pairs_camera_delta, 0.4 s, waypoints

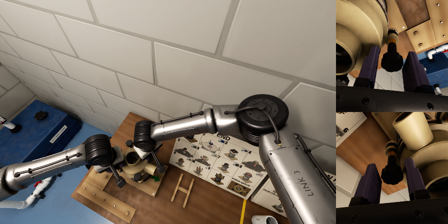R -73 168 645, 0 55 84, -76 55 -36, 38. L -211 211 618, 0 55 83, -89 37 -25, 37. Base. Camera 876, 0 -54 -84

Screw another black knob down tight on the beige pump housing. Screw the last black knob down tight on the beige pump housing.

R: position x=+0 y=+0 z=+1 rotation rx=+0.0 ry=-9.2 rz=-14.0 grip=-17 | L: position x=+0 y=+1 z=+0 rotation rx=+0.2 ry=-5.5 rz=-8.6 grip=-18 | base forward=+0 left=+0 turn_left=+0.0
